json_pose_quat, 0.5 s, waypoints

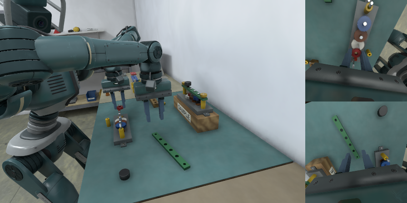R 497 -105 128, 0 0 -100, -93 -37 0, 34. L 315 43 105, 0 0 -100, -93 -38 0, 26. Base. Camera 593 -595 384, -18 91 -37, 98 16 -8
{"right": {"position": [0.497, -0.105, 0.128], "rotation": [0.000, 0.828, -0.561, 0.000], "gripper": 0.034}, "left": {"position": [0.315, 0.043, 0.105], "rotation": [0.000, -0.830, 0.558, 0.001], "gripper": 0.026}, "base": [0.000, 0.000, 0.000]}

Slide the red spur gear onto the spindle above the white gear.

{"left": {"position": [0.311, 0.037, 0.093], "rotation": [-0.002, -0.830, 0.557, 0.000], "gripper": 0.001}}
